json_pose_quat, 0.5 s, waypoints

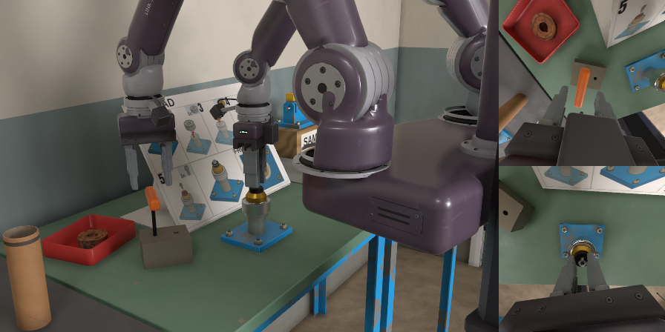R 381 60 126, 0 -1 -100, 42 -91 1, 21. L 435 266 160, 0 -1 -100, -41 -91 1, 50. Base. Camera -374 733 456, 72 -63 -29, -66 -75 -2
{"right": {"position": [0.381, 0.060, 0.126], "rotation": [0.005, 0.977, 0.215, -0.003], "gripper": 0.021}, "left": {"position": [0.435, 0.266, 0.160], "rotation": [0.004, 0.977, -0.212, -0.001], "gripper": 0.050}, "base": [0.000, 0.000, 0.000]}

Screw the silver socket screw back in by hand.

{"right": {"position": [0.382, 0.060, 0.127], "rotation": [0.000, 0.992, 0.128, -0.006], "gripper": 0.007}}
